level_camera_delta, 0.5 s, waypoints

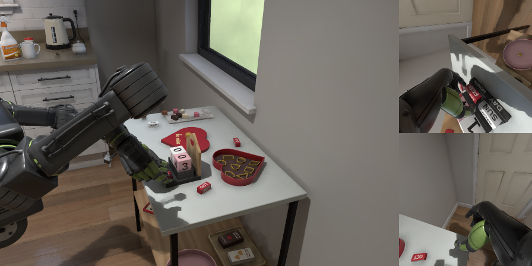R -99 522 739, 57 78 25, 38 1 -92, 41, tips 15 8 124, 15 85 125, 6 43 74, -10 41 66, -22 39 59. L -108 660 933, 67 57 47, -38 -28 88, 35, tips 15 -12 124, 15 -81 125, 6 -43 74, -10 -40 66, -21 -39 60. Base. Camera 709, 1 47 88, 100 -2 0

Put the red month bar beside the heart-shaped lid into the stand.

Rt500500500m500500500r500500500l501500500 L488446495500500500520t500518500i500482500m500500500r500500500l501500499 B500500500
